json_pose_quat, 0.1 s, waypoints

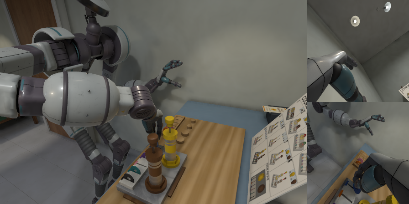R 556 -159 109, 3 5 -100, -13 99 5, 0, tips 22 55 152, 33 66 153, 8 66 154. L 477 313 249, 100 -1 -2, -2 9 -100, 119, tips 21 14 152, 30 -130 154, 6 -130 154. Base. Camera 876 -690 543, -47 79 -40, 87 49 -5
{"right": {"position": [0.556, -0.159, 0.109], "rotation": [0.018, -0.064, 0.997, 0.025], "gripper": 0.000, "thumb": [0.022, 0.055, 0.152], "index": [0.033, 0.066, 0.153], "middle": [0.008, 0.066, 0.154]}, "left": {"position": [0.477, 0.313, 0.249], "rotation": [0.515, -0.480, 0.527, -0.476], "gripper": 0.119, "thumb": [0.021, 0.014, 0.152], "index": [0.030, -0.130, 0.154], "middle": [0.006, -0.130, 0.154]}, "base": [0.000, 0.000, 0.000]}

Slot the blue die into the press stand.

{"right": {"position": [0.553, -0.161, 0.109], "rotation": [0.049, -0.158, 0.986, 0.024], "thumb": [0.021, 0.073, 0.145], "index": [0.032, 0.058, 0.150], "middle": [0.008, 0.056, 0.149]}, "left": {"position": [0.478, 0.314, 0.248], "rotation": [0.512, -0.483, 0.528, -0.476], "thumb": [0.021, 0.013, 0.152]}}
